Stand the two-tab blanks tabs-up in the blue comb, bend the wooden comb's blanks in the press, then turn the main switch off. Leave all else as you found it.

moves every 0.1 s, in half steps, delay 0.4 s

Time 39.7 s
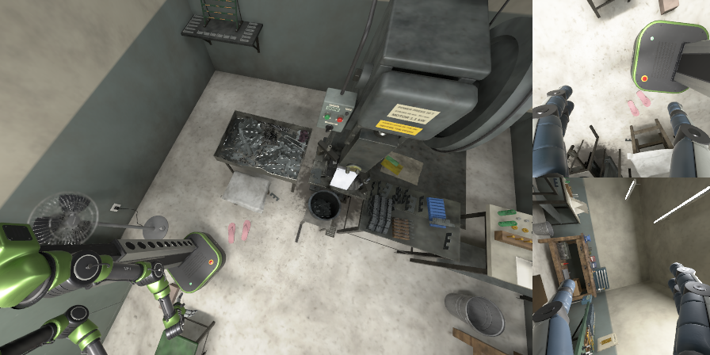C570 R357761089596472491472404502126t500425646i512574647m488574647e236746154 L340841148500600500427500568126t500575645i512426647m488426647e327746209

B500500500
B502500501
B506500503
B512499505
B518498508
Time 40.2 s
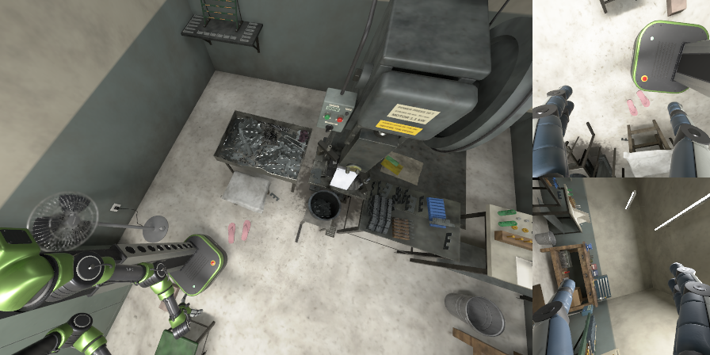C570 R367761091596472497472404500126t500425646i512574647m488574647e242746147 L346841148500600500423500563126t500575645i512426647m488426647e330746209

B524498510
B529498512
B534498515
B539498517
B544498519
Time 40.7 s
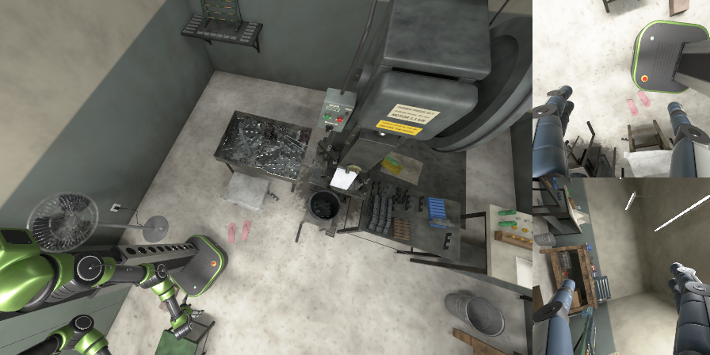C570 R371761089596472499472404500126t500425646i512574647m488574647e247746143 L350841147500600500422500562126t500575645i512426647m488426647e333746206

B548497521
B551497523
B554497524
B557497525
B560496526
